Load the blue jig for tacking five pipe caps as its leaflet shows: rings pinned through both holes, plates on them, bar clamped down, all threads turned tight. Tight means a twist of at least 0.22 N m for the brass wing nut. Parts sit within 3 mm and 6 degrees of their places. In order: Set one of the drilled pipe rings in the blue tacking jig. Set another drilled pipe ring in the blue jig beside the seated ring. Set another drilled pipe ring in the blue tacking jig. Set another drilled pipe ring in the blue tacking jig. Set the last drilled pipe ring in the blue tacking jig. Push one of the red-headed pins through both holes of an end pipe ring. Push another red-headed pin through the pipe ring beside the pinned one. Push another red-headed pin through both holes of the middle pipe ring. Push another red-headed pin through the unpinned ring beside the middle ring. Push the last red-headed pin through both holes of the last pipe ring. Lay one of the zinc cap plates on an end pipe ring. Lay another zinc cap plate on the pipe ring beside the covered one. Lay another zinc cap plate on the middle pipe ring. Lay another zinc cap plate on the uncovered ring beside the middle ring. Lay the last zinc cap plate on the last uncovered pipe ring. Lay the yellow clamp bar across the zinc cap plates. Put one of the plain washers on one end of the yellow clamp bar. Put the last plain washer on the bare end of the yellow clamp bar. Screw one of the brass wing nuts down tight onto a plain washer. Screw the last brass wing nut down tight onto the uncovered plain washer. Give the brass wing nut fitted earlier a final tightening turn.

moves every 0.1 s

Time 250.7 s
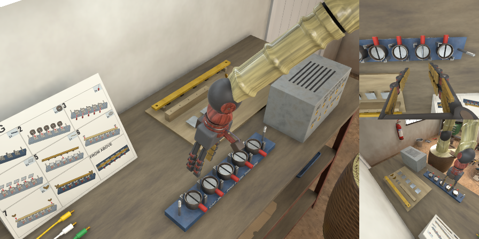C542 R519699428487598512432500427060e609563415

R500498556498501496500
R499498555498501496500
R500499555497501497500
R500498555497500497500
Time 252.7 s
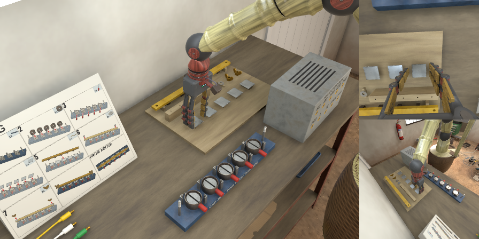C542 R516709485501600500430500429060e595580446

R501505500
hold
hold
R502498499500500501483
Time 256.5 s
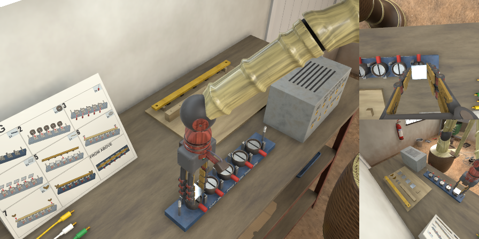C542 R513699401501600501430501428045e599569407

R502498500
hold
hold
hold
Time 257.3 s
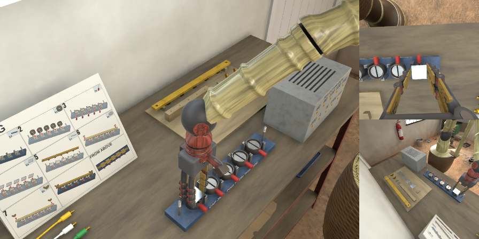C542 R513703401501600500431501428045e598570406

R501504500500500500508
R501500500
hold
hold
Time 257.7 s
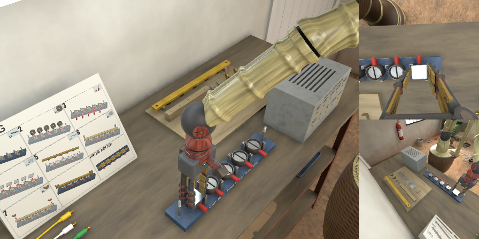C542 R513705401501600500431501428048e597571406

hold
hold
hold
R502488500
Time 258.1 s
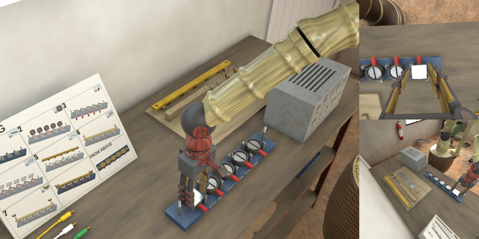C542 R513705401501600500431501428053e597571406

R502478502500500501507
R503469510
R506468520
R507475534
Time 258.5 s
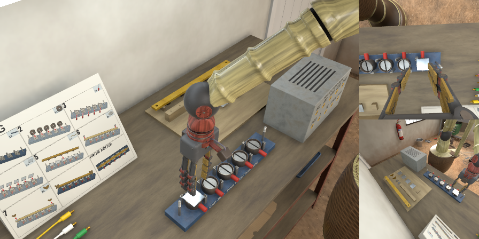C542 R514692407500600500431500428055e603566409

R509488545
R510496550
R510498551
R511498551
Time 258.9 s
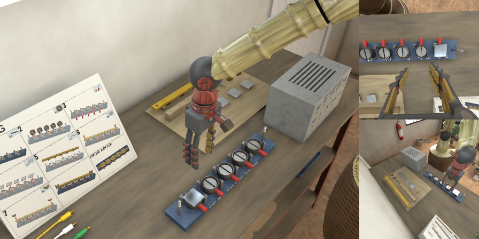C542 R518691428500600499431500428060e606564417

R512498550501501500500
R511498550
R511498551
R510498551
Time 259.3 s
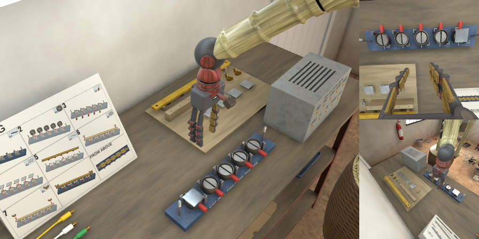C542 R522691450500600499430500428060e607564426

R510498551
R510498551
R511498551
R512499551
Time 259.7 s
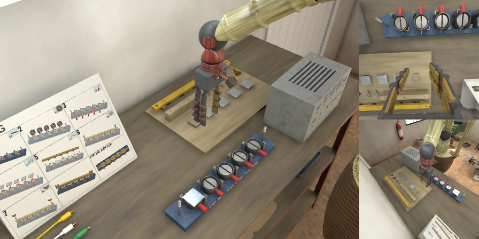C542 R525691472500600499430500428060e608565436

R511499551
R510501550
R510506547
R508518536
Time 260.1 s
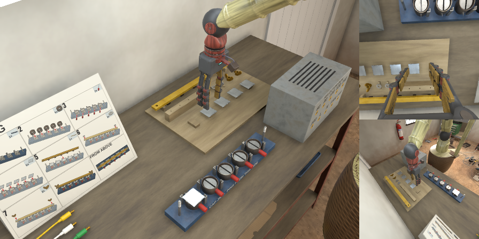C542 R529694494500600499430500428060e607569446

R506528524
R503528511
R501519504
R502509499
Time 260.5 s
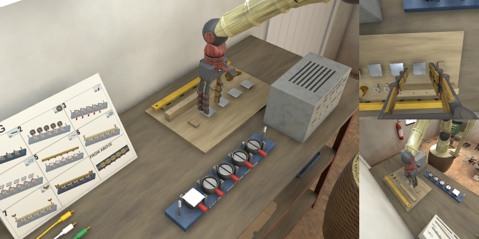C542 R530705498501600500430500428060e603575451

hold
hold
hold
R500505500500501500495
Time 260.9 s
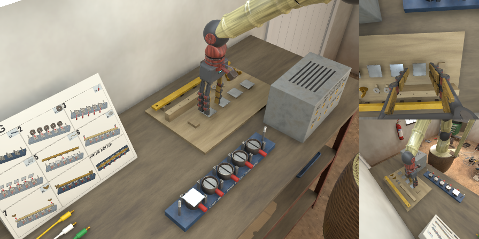C542 R530705498500600500430500428060e603575451

R500511501
R500513500
R501510500
R502505499
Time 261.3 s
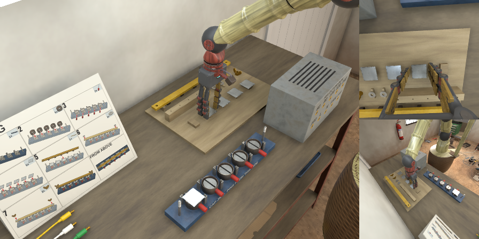C542 R529711498501600500430500429055e601578453

hold
hold
R501498500500500501483
hold
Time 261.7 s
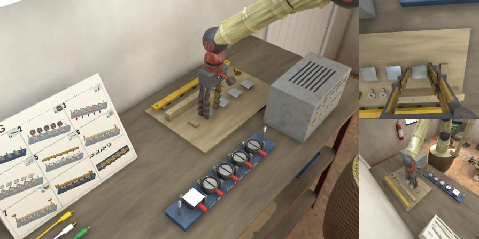C542 R529711498500600500430500429048e601578453

hold
hold
hold
hold
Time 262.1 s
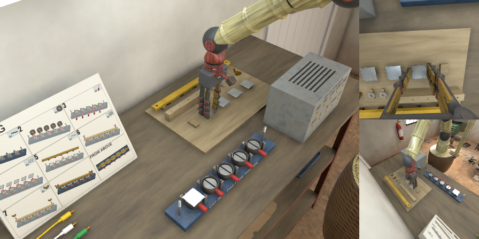C542 R529711498500600500430500429045e601578453

R502498499500500500490
hold
hold
hold
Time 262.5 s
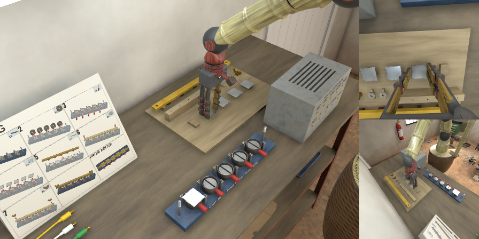C542 R530711498500600500430500429045e601578453

hold
hold
hold
R501488500
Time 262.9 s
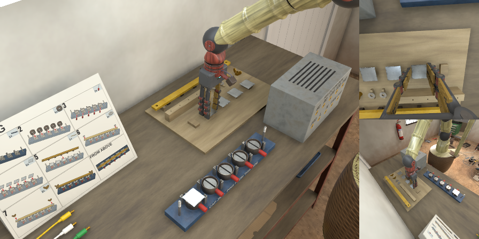C542 R530710498500600500430500429045e601578453

R501477497
R500470484
R500472469
R499481456
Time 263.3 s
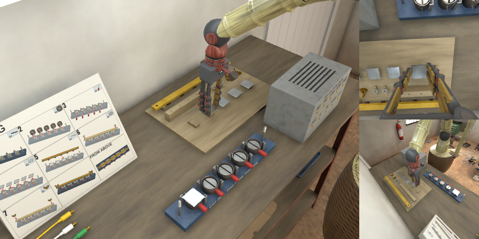C542 R529701492500600500430500429045e605572447

R498492447
R498499444
R498499444
R498499444
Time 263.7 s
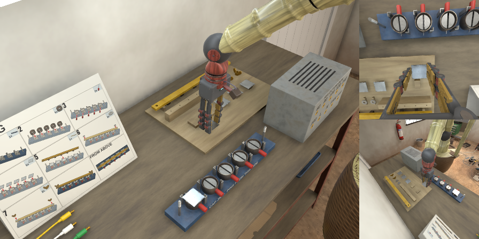C542 R528699468500600501430501429045e607567436

R498499444
R498499443499499500500
R498499443
R498499444
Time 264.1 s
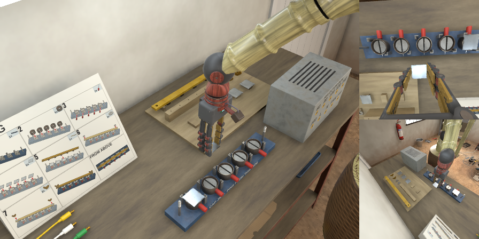C542 R527699441500600501430501428045e608564425

R498499444
R498499445
R498498449
R499498461
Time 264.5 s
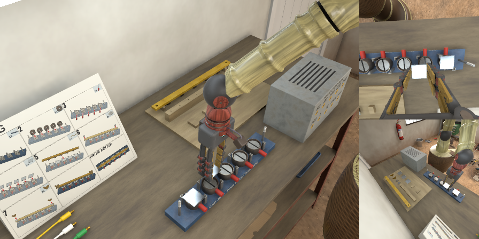C542 R526700421500600501430501428045e608564415

R500498474
R501498488
R501498496
R501498500
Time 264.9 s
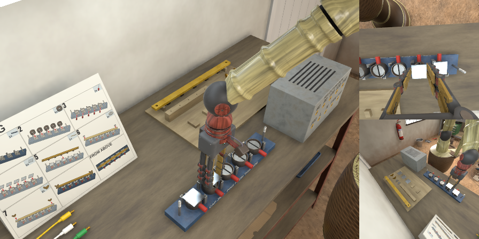C542 R526700414500600500430500428045e608564412

hold
R501499500
R501504500
R501508500
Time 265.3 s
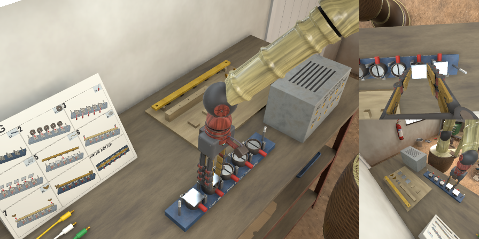C542 R526700414500600500430500428045e607564412

R501510500
R501508500500499500510
R502504500500499500508
hold
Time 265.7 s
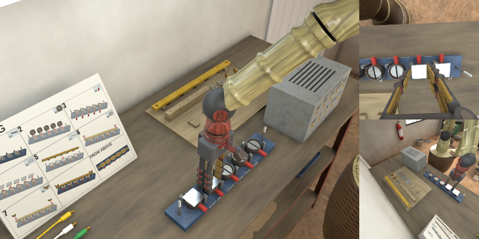C542 R525705414500600500431500428045e605566412

hold
hold
hold
R501499499
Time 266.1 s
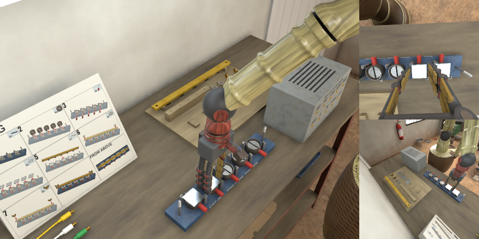C542 R526704414500600500431500428053e605566412

hold
hold
hold
R502490501
R502484505500500500507
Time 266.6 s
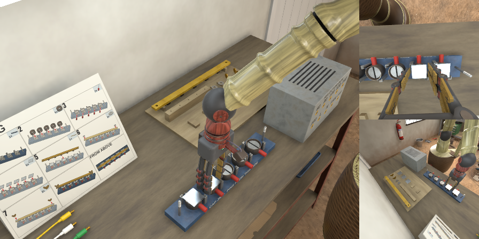C542 R526704414500600500431500428053e606565412

R504484517
R508489531
R510493544
R510496550500501500500
